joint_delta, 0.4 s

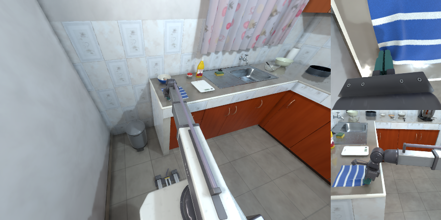R joints 10 155 156 3 -72 -10, 810 -122 902, 32 0 -95, 0 -100 0, 2. Torso joints 606. Camera 36 145 1493, 71 -22 -67, -30 -95 0

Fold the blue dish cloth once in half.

R500500500501500499498 T526
